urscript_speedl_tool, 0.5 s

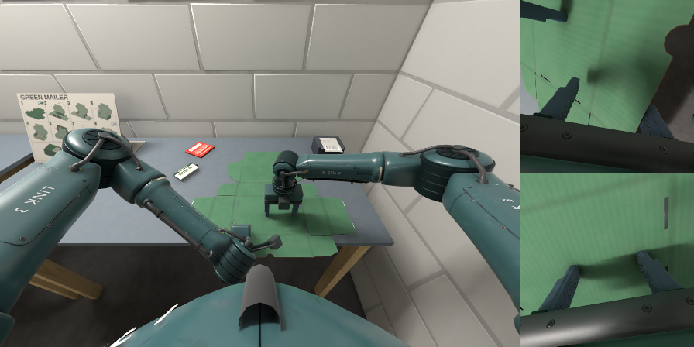R 69 494 349, 0 100 0, 100 0 0, 79. L -48 502 251, -1 81 58, 0 58 -81, 74. Base. Head 0 42. Camera 508, 0 67 74, 100 0 0

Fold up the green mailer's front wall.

speedl(in_tool([0.000, 0.000, 0.000, 0.00, 0.00, 0.00]), a=5) # right
rq_move(70) # right
speedl(in_tool([0.000, -0.026, -0.033, 0.00, 0.01, 0.00]), a=5) # left
rq_move(228) # left
set_base([0.000, 0.000, 0.000])
set_head([0.00, 0.00])
